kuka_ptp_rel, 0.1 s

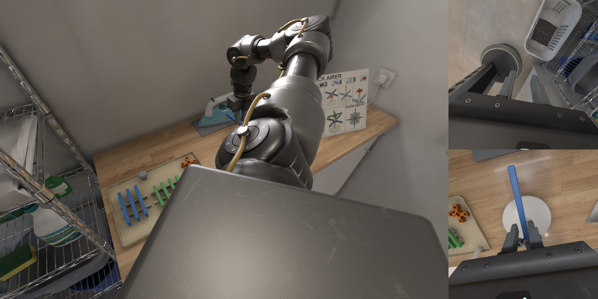R joints 59 103 -83 79 -68 11 -71, 201 -772 1080, 0 0 -100, -65 -76 0, 21. L joints 88 26 -114 128 -71 -16 69, 372 188 1024, 0 0 -100, 87 -50 0, 32. Torso joints 928. Head -74 46. Camera 73 -78 1625, 19 -67 -72, -96 -28 0

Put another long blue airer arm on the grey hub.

R: PTP_REL {A1 0.28, A2 -0.02, A3 1.50, A4 1.82, A5 -1.49, A6 -0.89, A7 1.64}
L: PTP_REL {A1 -0.01, A2 -0.04, A3 0.01, A4 -0.10, A5 0.00, A6 0.06, A7 -0.06}
